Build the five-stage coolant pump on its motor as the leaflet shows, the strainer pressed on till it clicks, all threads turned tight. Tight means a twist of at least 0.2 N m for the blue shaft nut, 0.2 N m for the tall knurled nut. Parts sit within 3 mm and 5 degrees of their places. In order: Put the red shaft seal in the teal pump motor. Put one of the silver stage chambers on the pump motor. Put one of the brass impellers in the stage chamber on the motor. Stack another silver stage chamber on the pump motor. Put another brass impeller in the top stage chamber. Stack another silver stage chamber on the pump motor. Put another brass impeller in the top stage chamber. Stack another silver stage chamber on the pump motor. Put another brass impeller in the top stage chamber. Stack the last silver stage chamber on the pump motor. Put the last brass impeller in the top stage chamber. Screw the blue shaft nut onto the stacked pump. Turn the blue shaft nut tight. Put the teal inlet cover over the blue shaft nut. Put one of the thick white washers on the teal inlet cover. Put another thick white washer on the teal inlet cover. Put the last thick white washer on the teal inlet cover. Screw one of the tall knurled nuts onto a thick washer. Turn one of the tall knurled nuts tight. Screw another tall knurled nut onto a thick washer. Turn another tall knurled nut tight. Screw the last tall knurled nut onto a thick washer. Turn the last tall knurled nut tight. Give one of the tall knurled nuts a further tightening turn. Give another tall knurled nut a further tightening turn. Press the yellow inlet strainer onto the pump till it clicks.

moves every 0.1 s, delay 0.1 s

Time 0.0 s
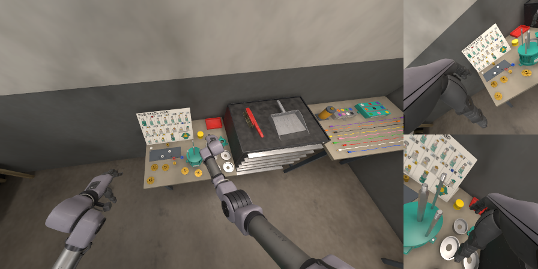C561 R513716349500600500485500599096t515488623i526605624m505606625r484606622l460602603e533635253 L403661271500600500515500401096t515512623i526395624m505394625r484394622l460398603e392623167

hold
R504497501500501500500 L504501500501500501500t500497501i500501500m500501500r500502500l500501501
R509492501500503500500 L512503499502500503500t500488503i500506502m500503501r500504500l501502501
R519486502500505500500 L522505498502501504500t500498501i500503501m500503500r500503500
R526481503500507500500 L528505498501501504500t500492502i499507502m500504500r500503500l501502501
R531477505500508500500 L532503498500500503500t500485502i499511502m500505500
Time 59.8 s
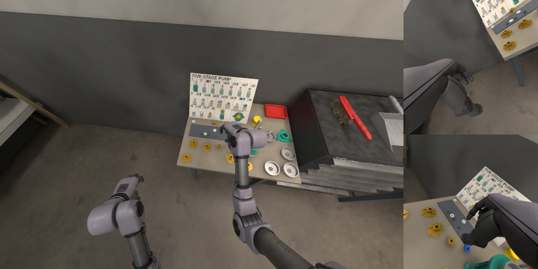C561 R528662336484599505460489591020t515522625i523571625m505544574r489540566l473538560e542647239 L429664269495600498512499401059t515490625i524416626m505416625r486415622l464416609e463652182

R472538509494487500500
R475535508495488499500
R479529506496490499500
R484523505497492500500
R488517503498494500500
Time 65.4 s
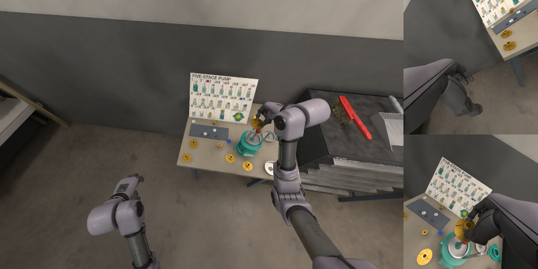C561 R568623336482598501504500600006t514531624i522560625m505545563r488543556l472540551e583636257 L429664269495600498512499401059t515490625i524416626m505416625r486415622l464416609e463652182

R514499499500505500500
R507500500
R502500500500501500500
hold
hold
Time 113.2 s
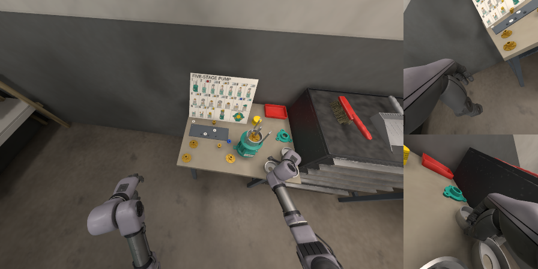C561 R628697320525594522571466562002t515537625i521554626m505554626r489540566l473537560e595646213 L429664269495600498512499401059t515490625i524416626m505416625r486415622l464416609e463652182

Rt505537480i499484491m500483489
R500498500t504529486i499487494m500486492r500500497l500500497
R501492501501500499500i499486494r500500497
R500485501i499485493m500485491l500500498
R497479501500499500500t504527487r500500497l500500498
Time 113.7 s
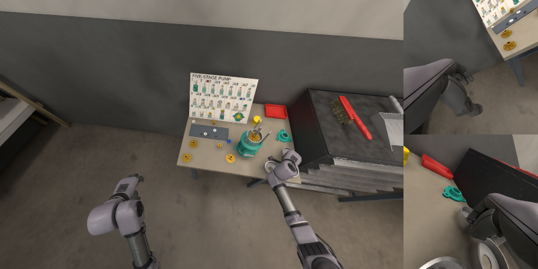C561 R628694319526594523571465562000t515541624i521555625m505554626r489540561l473537556e596646212 L429664269495600498512499401059t515490625i524416626m505416625r486415622l464416609e463652182

R493475501500498500500t504528486i499483493m500484491r500501497l500500498
R488469501501496499500t505532483i499482491m500482489l500501498
R483466501501495499500t506535480i498480490m500481488r500501497l500501498
R478459503501494499500t506537479i498478489m500480487r500501498l500501498
R475456503500493499500t506536479l500501498
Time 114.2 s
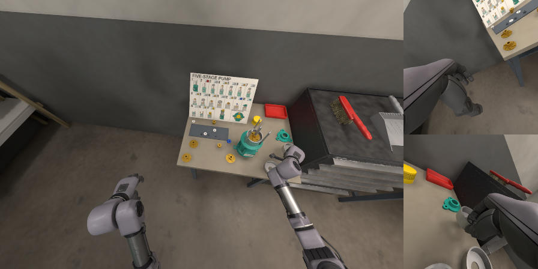C561 R621678320525594525566465567000t515541624i521555625m505554626r488542557l473538553e598645210 L429664269495600498512499401059t515490625i524416626m505416625r486415622l464416609e463652182

R473452503501492499500r500501499
R473452503501492499500
R473453503501493499500l500501499
R473453503501493499500
R472452504501492499500
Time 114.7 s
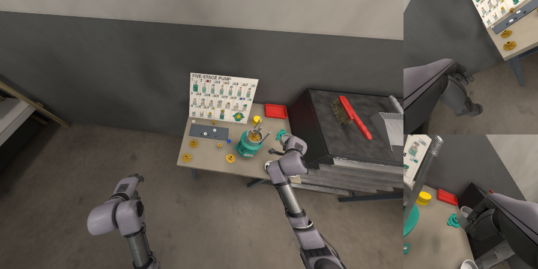C561 R606653322522593530555463575000t515541623i521555625m505554626r488543556l472540551e595646213 L429664269495600498512499401059t515490625i524416626m505416625r486415622l464416609e463652182

R473452503501492499500
R475457503501493500500
R476458503501493500500
R479465503501494500500
R482471502501495499500
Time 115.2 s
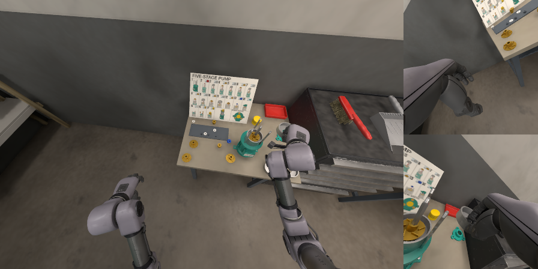C561 R593631323518592534545462581000t515541623i521555625m505554626r488543556l472540551e584649226 L429664269494600498512499401059t515490625i524416626m505416625r486415622l464416609e463652182

R486480501501496499500
R488486501501497500500
R487492502501496500500
R482495503501495499500
R473497503501493499500
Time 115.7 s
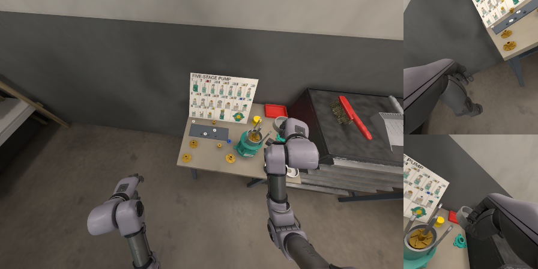C561 R585625324517592536538460583000t515541623i521555625m505554626r488543556l472540551e572650232 L429664269495600498512499401059t515490625i524416626m505416625r486415622l464416609e463652182

R467498503502491500500
R468498503502491500500
R473499502501492499500
R480499502501494499500
R486499502501496500500
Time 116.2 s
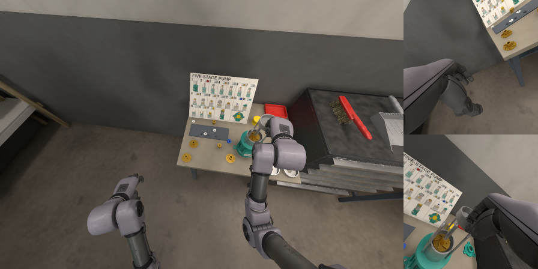C561 R570624325512591540526459587000t515541623i521555625m505554626r488543556l472540551e549650233 L429664269494600498512499401059t515490625i524416626m505416625r486415622l464416609e463652182

hold
hold
Rt506535480m500479486
hold
hold
hold
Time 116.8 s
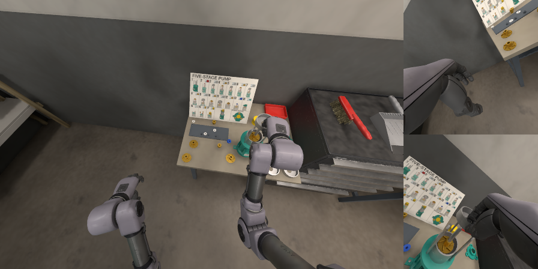C561 R568624326511591540525458588000t515541623i521555625m505554626r488543556l472540551e547650233 L429664269495600498512499401059t515490625i524416626m505416625r486415622l464416609e463652182

R500499500
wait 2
R499500500
R498503500500500499500
R498505500500500498500
R498505500500500498500
R498504500500500498500
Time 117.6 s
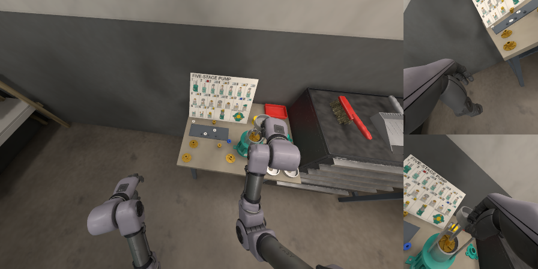C561 R567626326513591540524458588000t515541623i521555625m505554626r488543556l472540551e545650231 L429664269495600498512499401059t515490625i524416626m505416625r486415622l464416609e463652182

R499503501
R500504501
R501504500
R500504499
R500503500
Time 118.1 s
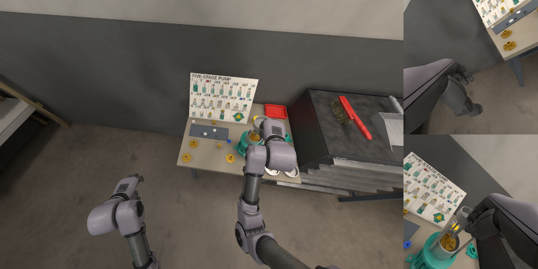C561 R567628326514591539523458588000t515541623i521555625m505554626r488543556l472540551e544650229 L429664269495600498512499401059t515490625i524416626m505416625r486415622l464416609e463652182

R500503501
R500503500
R500503500
hold
hold
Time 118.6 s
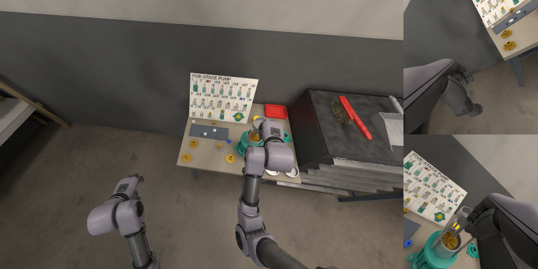C561 R567630326514591539523458588000t515541623i521555625m505554626r488543556l472540551e545651227 L429664269495600498512499401059t515490625i524416626m505416625r486415622l464416609e463652182

hold
R500505500
R500513500t506534481i498477488
R500521499
R500526500
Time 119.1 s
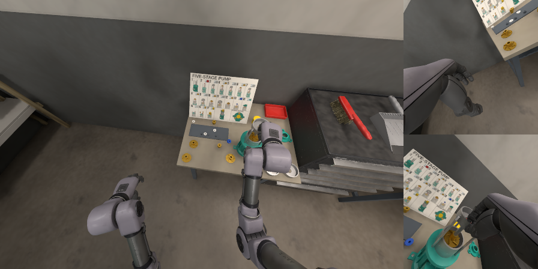C561 R567635326514591539523458588000t515541623i521555625m505554625r488543556l472540551e546652223 L429664269495600498512499401059t515490625i524416626m505416625r486415622l464416609e463652182

R500530500
R500530500
R501525500
R501520500
R500513500
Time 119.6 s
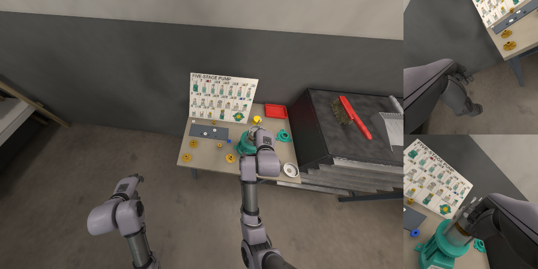C561 R567649326514591539523459588000t515541624i521555625m505553625r488543556l472540551e549653215 L429664269495600498512499401059t515490625i524416626m505416625r486415622l464416609e463652182

R500509500
R500504500
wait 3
R500501500t502518493i499488495m500489494
Rt500499500i500499500m500499500
Ri500501500m500501500
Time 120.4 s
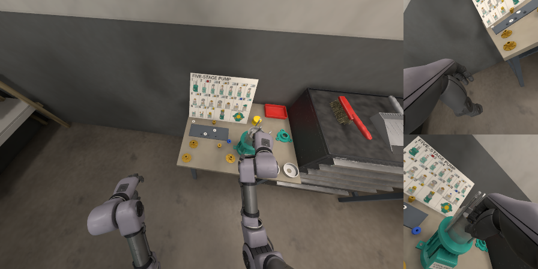C561 R567652326514591540523458588000t515540624i521556626m505554626r488543556l472540551e550653213 L429664269495600498512499401059t515490625i524416626m505416625r486415622l464416609e463652182

hold
Rt500500499i500500499m500500499
Rt500499500i500500499m500500499
Rt500495500i500504499m500504499
Rt500494501i500505500m500506500r500498505l500499504
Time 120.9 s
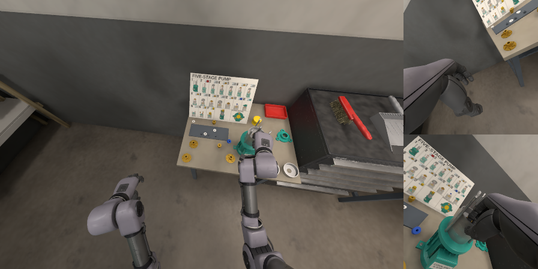C561 R567652326514591540523458588005t515537624i521559625m505557625r488543556l472540551e550653212 L429664269495600498512499401059t515490625i524416626m505416625r486415622l464416609e463652182

Rt500494501m500505500r500499505l501497505
Rt500498500i500500501m500502500r500499505l501498506
R500497500i500499500r500499505l500499505
R500490500m500499500r500499505
R499482500
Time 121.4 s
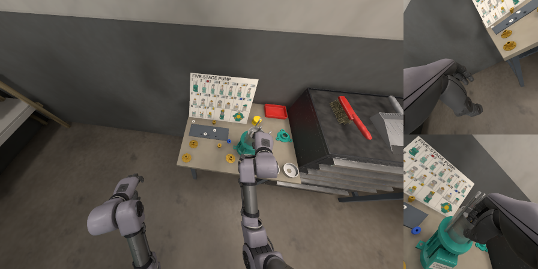C561 R567651326514591540523458588013t515533624i522561625m505561625r489540564l473537559e550653213 L429664269495600498512499401059t515490625i524416626m505416625r486415622l464416609e463652182

R499476500l500500501
R500471500
R500466500
R500465501
R500470501
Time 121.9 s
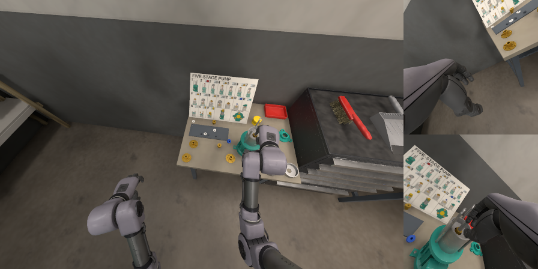C561 R567635326514591540523458588013t515533624i522561625m505561625r489540566l473537559e546652223 L429664269495600498512499401059t515490625i524416626m505416625r486415622l464416609e463652182

R500478500
R500485499
R500490500
hold
hold
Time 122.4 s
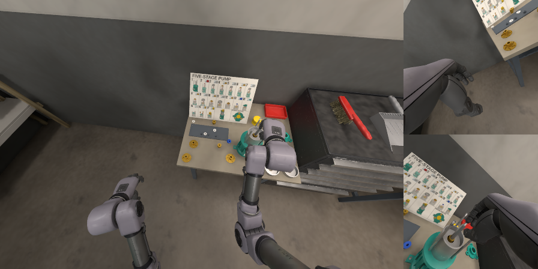C561 R567627326514591540523458588013t515533624i522561625m505561625r489540566l473537559e544650229 L429664269495600498512499401059t515490625i524416626m505416625r486415622l464416609e463652182

hold
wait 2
B499503500
B497513499
B495527497
B492541496
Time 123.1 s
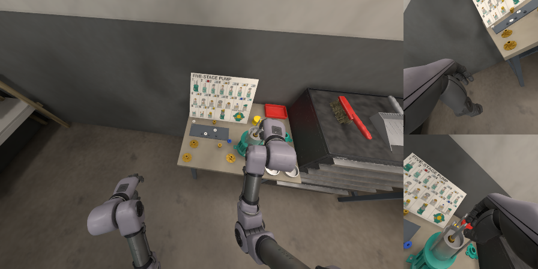C561 R566627325514591540523458588013t515533624i522561625m505561625r489540566l473537559e544650229 L428664269495600498512499401059t515490625i524416626m505416625r486415622l464416609e462652182

B490551496
B489559495
B488561494
B488560494
B489554495
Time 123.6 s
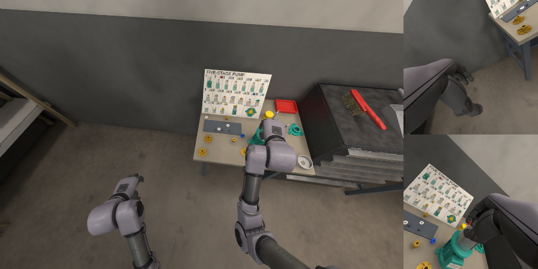C560 R559626325514591540524458588013t515533624i522561625m505561625r489540566l473537559e535649229 L420662270494600498512499401059t515490625i524416626m505416625r486415622l464416609e454650182

B492544496
B494531498
B496518499
hold
hold
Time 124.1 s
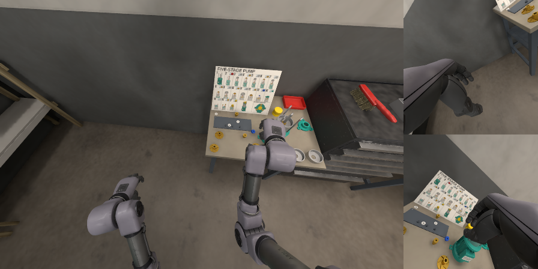C561 R565628325514591540523458588013t515533624i522561625m505561625r489540566l473537559e543650229 L427664268495600498513499401059t515490625i524416626m505416625r486415622l464416609e461652181

hold
hold
hold
hold
hold
